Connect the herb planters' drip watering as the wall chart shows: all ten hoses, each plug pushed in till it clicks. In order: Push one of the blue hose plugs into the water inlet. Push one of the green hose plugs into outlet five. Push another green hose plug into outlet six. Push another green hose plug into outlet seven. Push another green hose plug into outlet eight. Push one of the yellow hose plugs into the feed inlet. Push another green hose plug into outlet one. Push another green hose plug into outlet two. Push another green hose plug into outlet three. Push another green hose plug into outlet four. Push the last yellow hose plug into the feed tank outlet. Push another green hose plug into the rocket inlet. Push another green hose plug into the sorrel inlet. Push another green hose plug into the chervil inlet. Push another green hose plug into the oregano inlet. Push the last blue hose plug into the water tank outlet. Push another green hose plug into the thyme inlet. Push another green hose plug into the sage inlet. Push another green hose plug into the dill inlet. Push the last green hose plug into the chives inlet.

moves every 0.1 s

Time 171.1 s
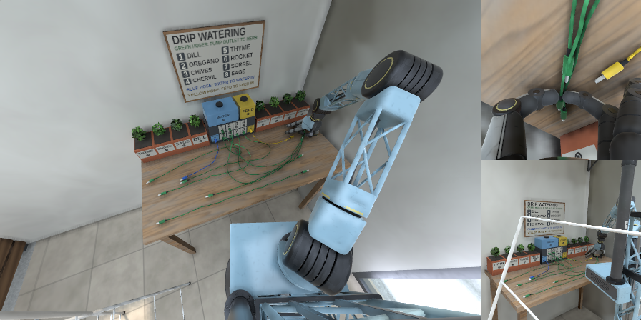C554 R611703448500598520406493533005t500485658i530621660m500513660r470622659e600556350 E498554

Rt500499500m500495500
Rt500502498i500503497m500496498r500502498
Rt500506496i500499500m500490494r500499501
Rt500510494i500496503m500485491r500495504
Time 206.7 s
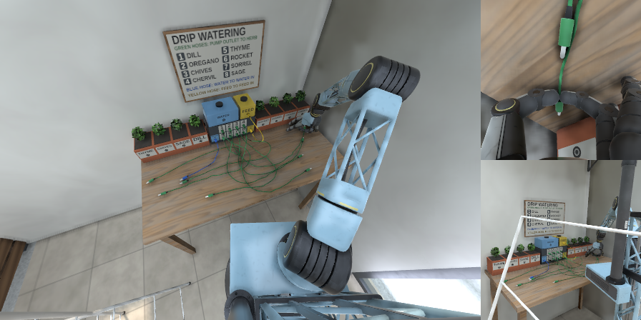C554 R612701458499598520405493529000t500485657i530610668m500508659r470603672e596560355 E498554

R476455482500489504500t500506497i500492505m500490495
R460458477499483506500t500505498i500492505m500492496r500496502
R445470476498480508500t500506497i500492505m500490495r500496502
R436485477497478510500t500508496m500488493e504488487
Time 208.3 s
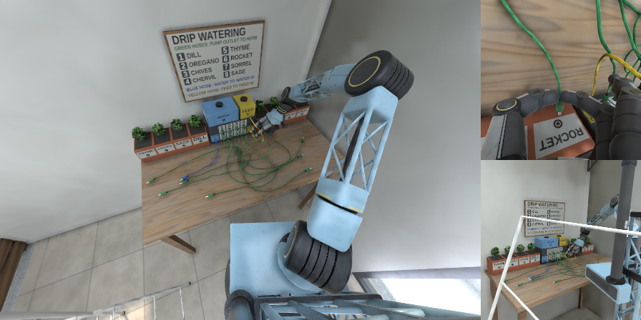C554 R543693445464593497413466465000t500485658i530594676m500509660r470593677e592559356 E498554

Rr500501500
hold
R500501500
hold
hold
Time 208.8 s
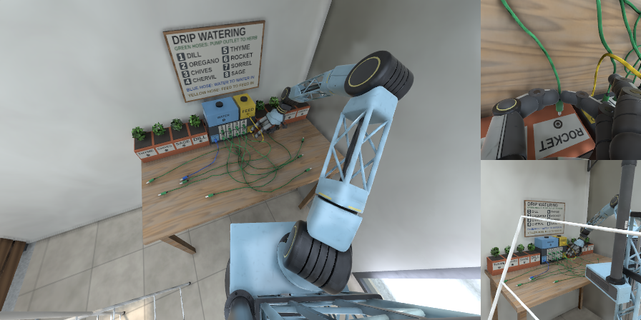C554 R543693445464593497413466465000t500485658i530594676m500509660r470595676e592560356 E498554

hold
R500500501
R500499502
R499498504501501500500
R499497504501502500500
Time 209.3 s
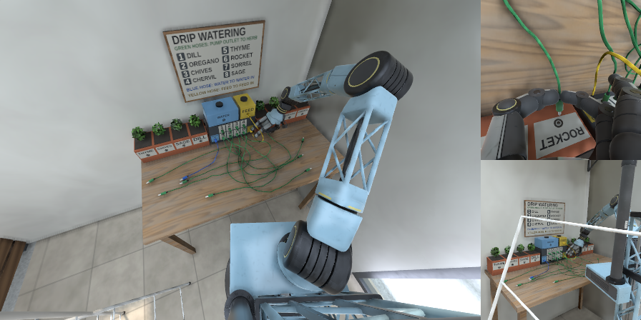C554 R543693446464593497413466465000t500485658i530594676m500509660r470595676e592560356 E498554

R499497505
R500497505501501501500
R500498505501501501500
R499498505
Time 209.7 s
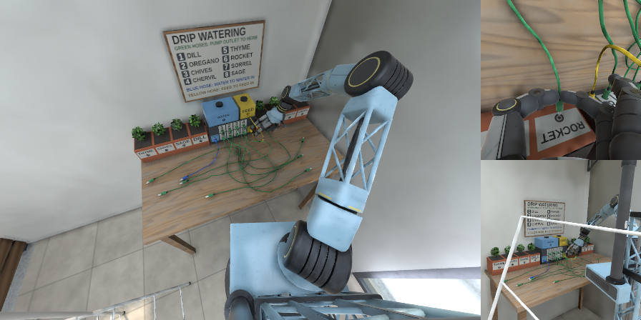C554 R543692447464593499412465466000t500485658i530594676m500509660r470595676e592560357 E498554

R498499505
R498500505
R498500505
R497498504501497500500
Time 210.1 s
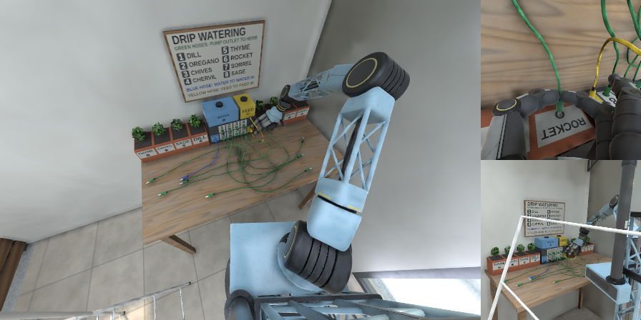C554 R542691450464593499412465466000t500485658i530594676m500509660r470595676e591561358 E498554

R496497504502495501500
R497496505502495501500t500506497m500491495
R496497506502496501500t500507496m500489494
R494497507502496501500t500508496m500488493
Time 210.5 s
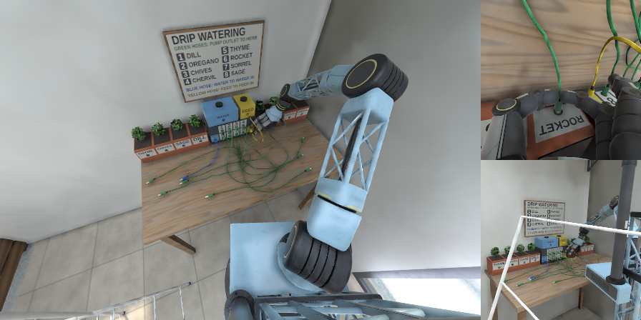C554 R542691451463593499415465460000t500485658i530594676m500508660r470595676e592562358 E498554

R495498506502497501500t500509495m500487492
R495498507t500510494m500485491
R494498508501499500500t500511494
R493498509
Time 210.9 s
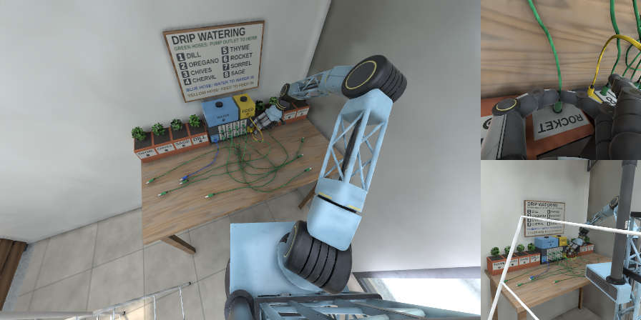C554 R541690452462593499416465458000t500485659i530594676m500508660r470595676e592563359 E498554

R493499509m500485491
hold
R494499508
hold
hold
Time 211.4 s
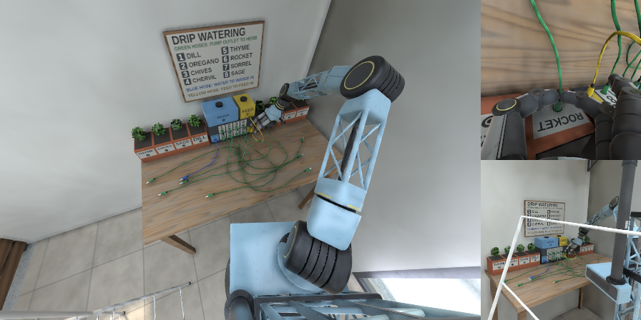C554 R541690453462593499416465459000t500485659i530594676m500508660r470595676e592564360 E498554

R497499505t500510494i500503499m500487492r500503499
R499499501t500504497i500515492m500496496r500514492
R500500499t500497499i500521488m500507499r500521488
R501499496t500495500i500520487m500510500r500521487
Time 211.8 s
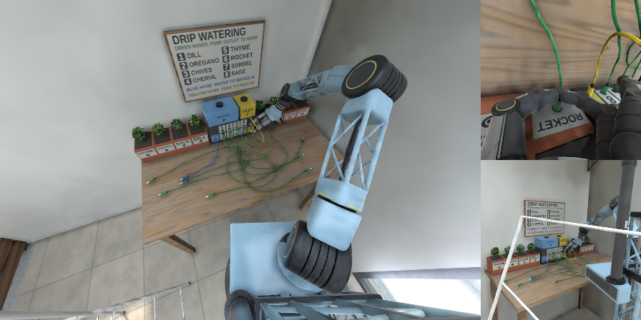C554 R541690452462593500416465458004t500483658i530611668m500511659r470611668e593563358 E498554

R503499494t500494500i500516489m500511501r500518487
R508497494t500495500i500511491m500507501
R520492493500501499500t500498500i500507494m500502501
R534486492501505498500
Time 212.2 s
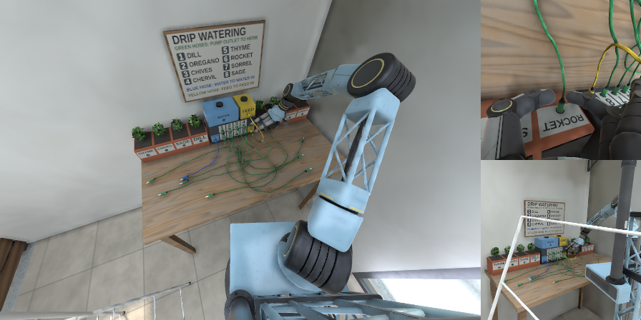C554 R547688449463593500415466459017t500479658i530624658m500519660r470624658e595561356 E498554

R548483488502514496500m500499500r500501499
R556485483502522494500
R555488481502527492500
R553492480502528491500
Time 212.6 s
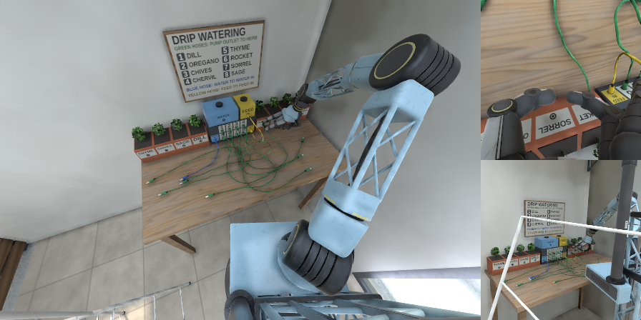C554 R569683443473595514404475487016t500479658i530625657m500518660r470624657e597547344 E498554

R552497480501528491500
R553502480501528490500
R555509481499528490500
R554516484499527491500e473492505
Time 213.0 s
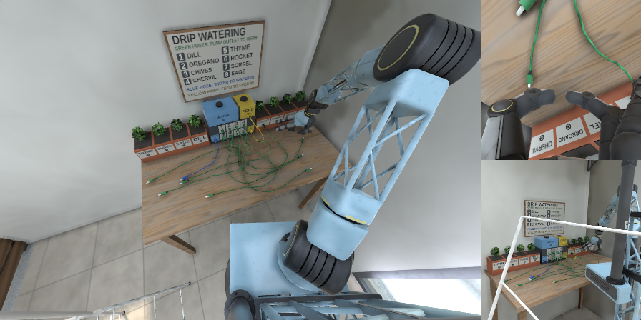C554 R592684435493598521404487526016t500479658i530625657m500518660r470625657e590537337 E498554

R546521491499520493500e482503512
R532522497499511495500
R516515501499504497500
R506506501
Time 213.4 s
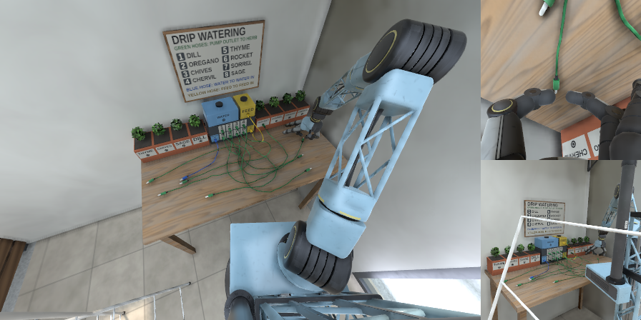C554 R603691434501598521409492540016t500479658i530625657m500518660r470625657e586539341 E498554

hold
hold
R500517496
R500531492
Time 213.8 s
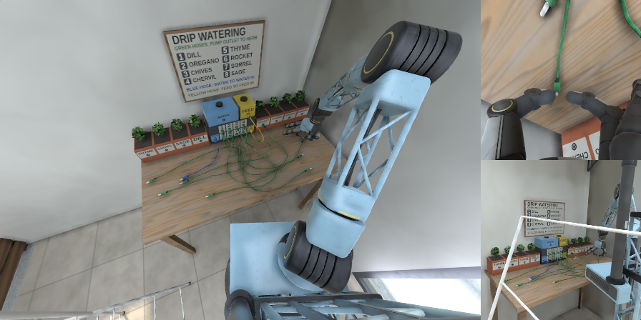C554 R604695433501598520409493540016t500479658i530625657m500518660r470625657e586540342 E498554

R500534493
R500524497
R500513499
hold
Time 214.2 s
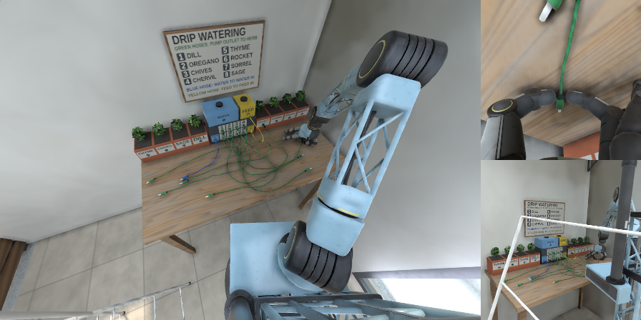C554 R604703431502598520408493540015t500480656i530625657m500518660r470625657e588545346 E498554

Rt500502501m500496500
Rt500503502m500495500
Rm500495500
Rt500503501m500495500
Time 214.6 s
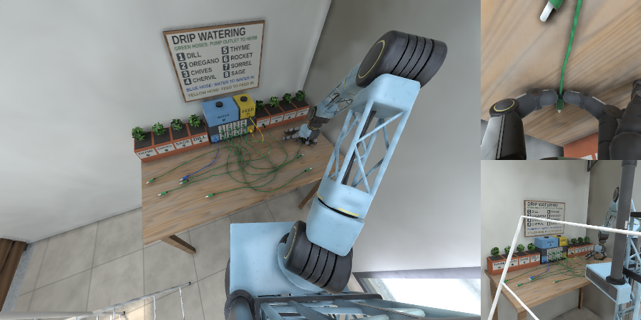C554 R604703431502598520408493540008t500483657i530625657m500514660r470625657e588545346 E498554

Rt500503501m500495500
Rm500495500
Rt500499501m500498499
Rt500503498i500495504m500493495r500495504
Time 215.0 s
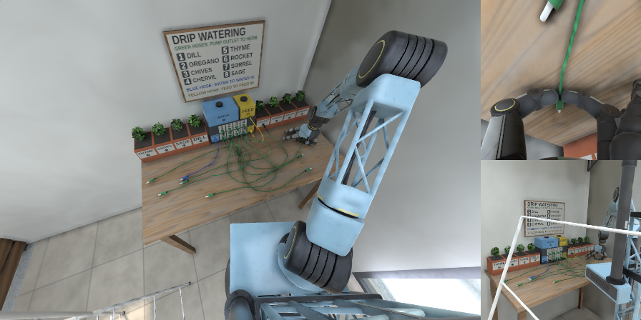C554 R604703431502598520408493540004t500483657i530624657m500511660r470624657e588545346 E498554

Rt500506496i500493506m500488492r500493506
Rt500508496i500492506m500487492r500493506
Rt500508497i500492506m500487493r500492506
Ri500492506r500492506
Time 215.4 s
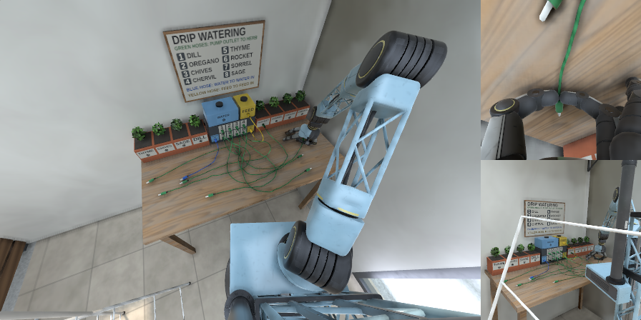C554 R604703431502598520408493540000t500484656i530616663m500508658r470615665e588545346 E498554

Ri500492505r500492506
Rt500508497i500492505r500492505
Ri500492505r500492505
R499496500i500492505m500487493r500493504
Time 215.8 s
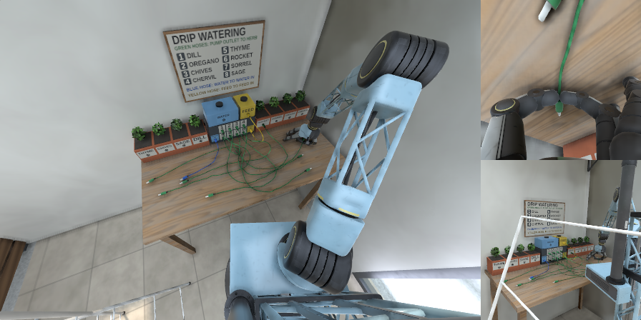C554 R604703431501598521409492540000t500485656i530613665m500508658r470606671e589545346 E498554

R497484501500498500500t500508496i500492505r500492504
R490471503500492502500t500509496i500492505
R480462506500483506500t500508497i500493504m500488494r500494503
R471466511499476509500t500506498i500492504m500491496r500494503
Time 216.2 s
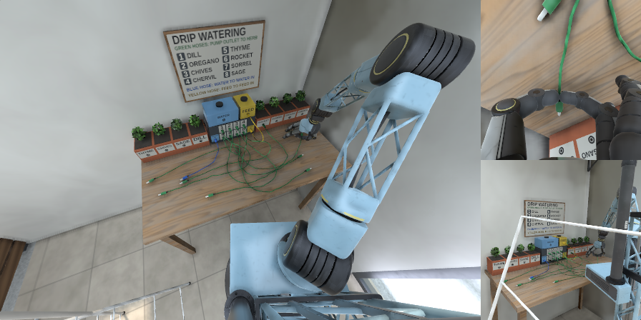C554 R598692433493598520404488525000t500485657i530603671m500508659r470598675e592541340 E498554

R465477515498472510500t500507497i500493504m500489495
R460489519498471511500t500508496i500494503m500487493
R459499522497470511500t500509495i500495503m500486492r500499500
R460505527496471510500t500510495m500485491
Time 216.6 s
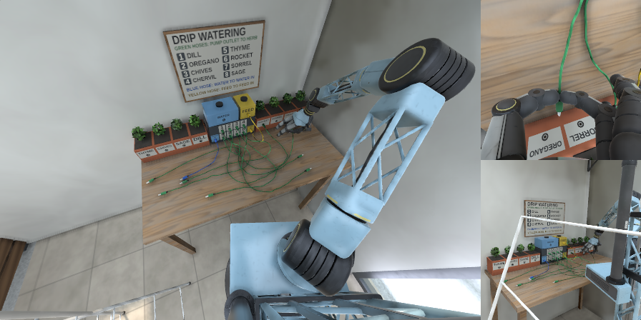C554 R581688441473596509404475485000t500485658i530596675m500508660r470594677e603548341 E498554

R459511533495473510500
R464513534496479508500
R475512528
R486508518500497501500
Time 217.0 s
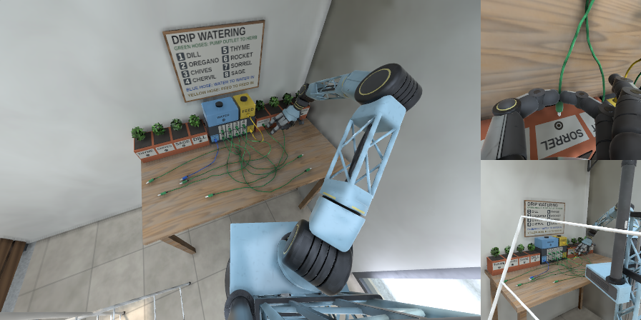C554 R569692453465594496413466465000t500485658i530595676m500508660r470594676e604567355 E498554

R494503508t500509495m500486492
Rt500508496i500499500m500488493
Rt500505497i500498501m500492496r500499501
Ri500499500m500493496r500499500
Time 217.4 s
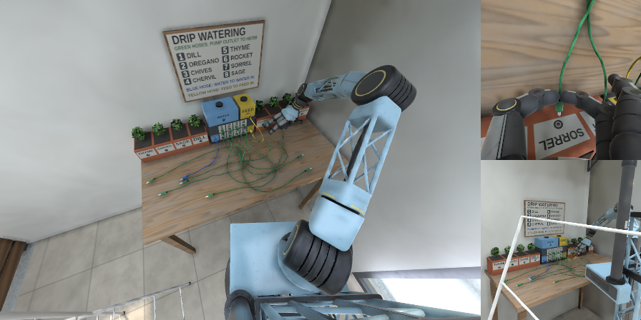C554 R568693454465594497413466464000t500485658i530593677m500508660r470594677e603569357 E498554

hold
R500499501i500501500
R499498502500501500500
R499497504
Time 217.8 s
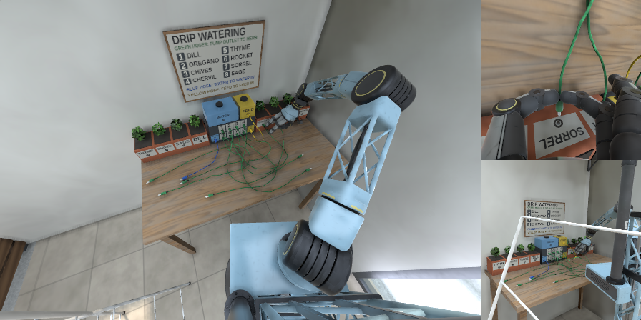C554 R568693455465594497413466465000t500485658i530595676m500508660r470593676e603569357 E498554

R499496504499501500500
R500496504
R500497505
R500497505500501499500
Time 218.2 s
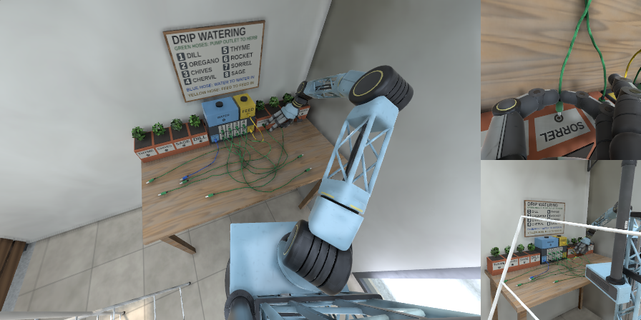C554 R568691457465594497412466466000t500485658i530594677m500508660r470593676e602569358 E498554

R498498505
R497499505500500500500
R498500505
R498500505501499501500
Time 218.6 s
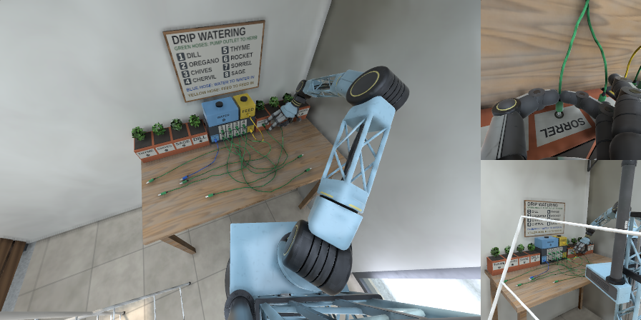C554 R567691459465594497412466466000t500485658i530594677m500508660r470593676e600570359 E498554

R497498504503497501500
R497497504504496501500m500491495r500501500
R496497505504495501500t500507496m500490494
R495497506503496502500m500488494r500501500
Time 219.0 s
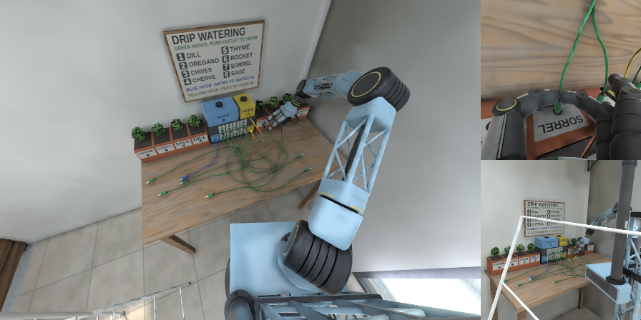C554 R566690460464593499415466460000t500485658i530594677m500508660r470594676e602571359 E498554

R495498505502497501500t500509495m500487493
R495497506502498501500m500486492
R494497508t500511493m500485490
R494497509
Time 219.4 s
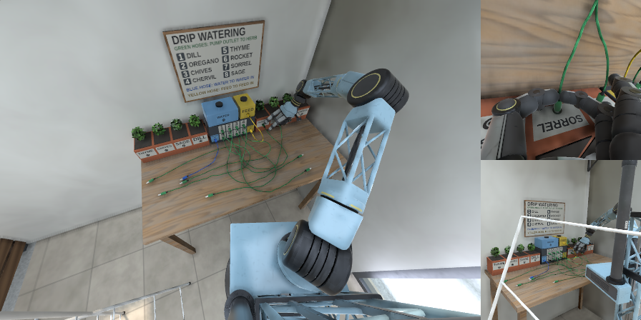C554 R566690461463593499416466458000t500484659i530594677m500507660r470595676e602572360 E498554

R493497510
R493498509m500485491
hold
hold
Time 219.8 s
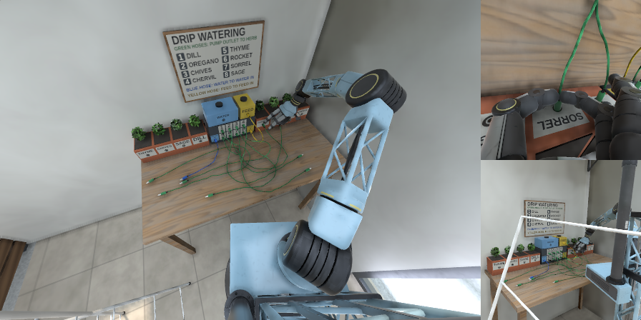C554 R565690462463593499416466459000t500484659i530594677m500507659r470595676e601573361 E498554

R496499504
R499499501t500508495i500507496m500490494r500507497
R500500498t500501497i500517491m500502498r500517491
R501500496t500496499i500522486m500510500r500526483
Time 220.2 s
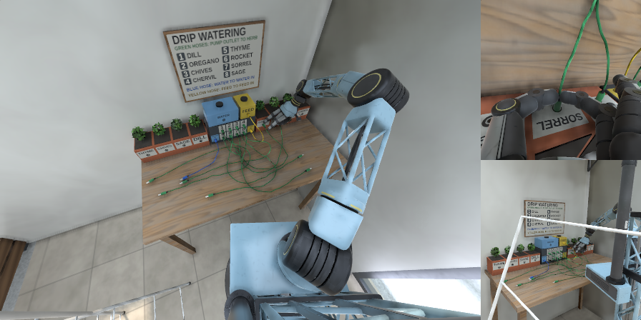C554 R566690461463593500416466458001t500484658i530605671m500509659r470605671e602572359 E498554

R502499493t500495500i500520486m500512501r500522485
R506497489500500500500t500495500i500515488m500511502r500515489
R512493478500503500500i500509493m500505501
R517490466501507499500t500499500m500501500
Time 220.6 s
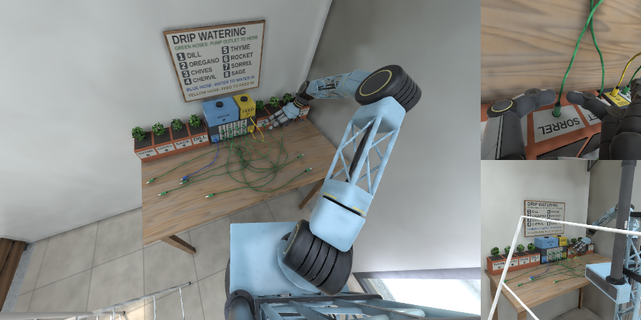C554 R569689454463593501415466460017t500479658i530623658m500519660r470624658e605568355 E498554

R520487456501514497500i500502498m500499500r500501499
R520488451501521496500
R518490451501526496500
R518492451501528496500i500501500r500502498
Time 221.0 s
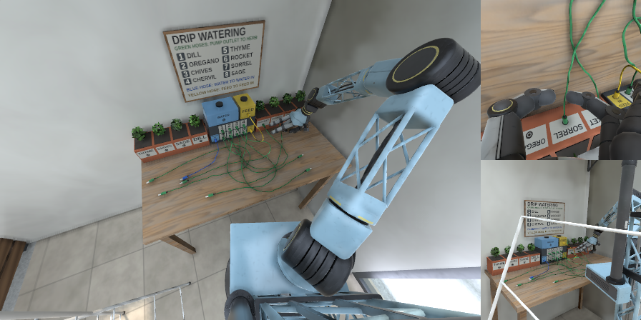C554 R577684436470594514405472488016t500479658i530624657m500519660r470623658e605548339 E498554

R517493452500529495500
R516494453499529495500
R515495454499529495500
R514497455498529495500
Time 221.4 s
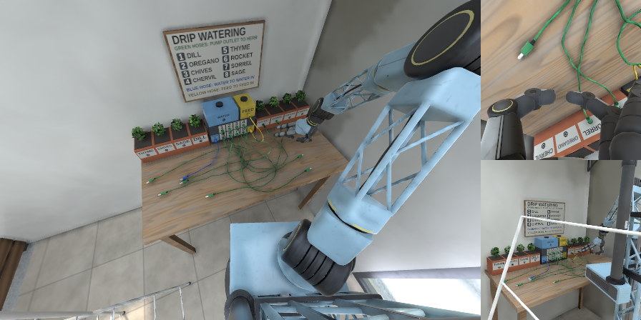C554 R584682416485596524407478529016t500479658i530625657m500519660r470623659e594530325 E498554

R513499456498529494500
R512499456497528494500
R513501456497528495500
R513502455496527495500e462485491
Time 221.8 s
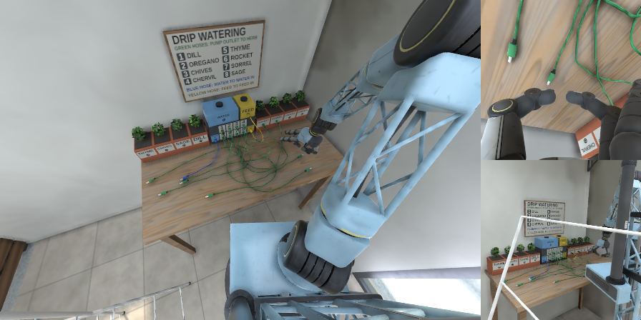C554 R590682398501597524425485565016t500479658i530625657m500519660r470623659e577520318 E498554

R513506454496526496500e470489493
R512511452496525496500e476493496
R512516454495523496500e481498502
R508520465496517497500
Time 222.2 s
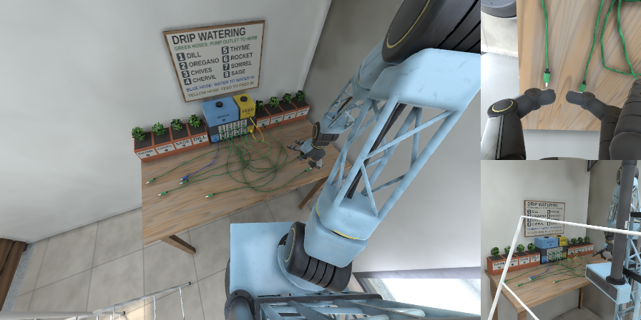C554 R595687379512598517451491587016t500479658i530625657m500519660r470623659e568517315 E498554

R505521478497509498500
R502515491498503499500
hold
R500500500
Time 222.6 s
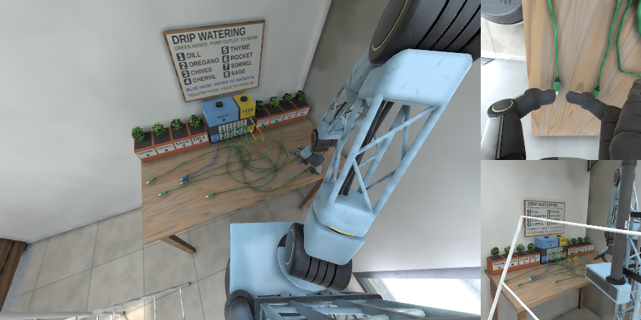C554 R595691375514598515455493589016t500479658i530625657m500519660r470623659e566519320 E498554

hold
R500504500
R499517498500501500500
R497530496
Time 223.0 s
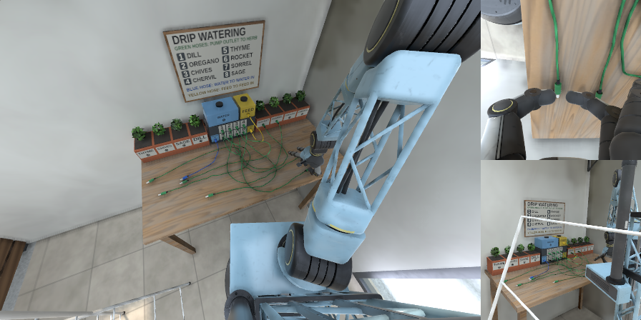C554 R595696375514598514456493590016t500479658i530625657m500519660r470623659e566520323 E498554

R497531497
R499523499
R500511500
Rt500499501r500502498
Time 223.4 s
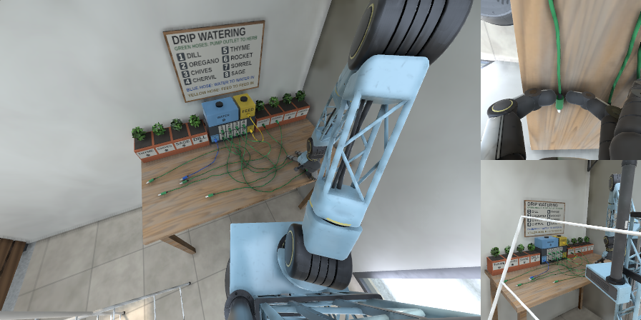C554 R595703374514598514456493590015t500480656i530625657m500518660r470623659e565526332 E498554

Rt500502502m500496500
Rt500503502m500495500
hold
Rt500503501m500495500
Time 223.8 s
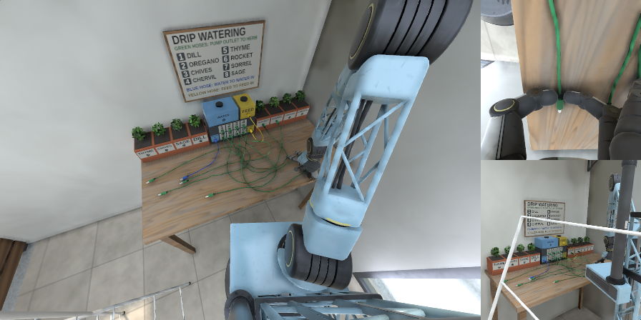C554 R595703374514598514456494589008t500483656i530625657m500514660r470622660e565526332 E498554

Rm500495500
Rt500497501m500500501
Rt500501500i500498501m500496498r500501499
Rt500504498i500495505m500491494r500497502
